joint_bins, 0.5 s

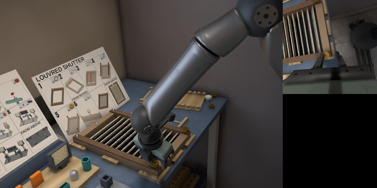R joints -21 29 4 113 -32 48 146, 485 116 873, 8 -36 -93, -99 10 -13, 38. Torso joints 474. Base. Camera 116 687 1459, 52 -72 -45, -83 -55 -8

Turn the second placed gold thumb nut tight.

128 132 127 127 127 126 129 89 128 128 128 128
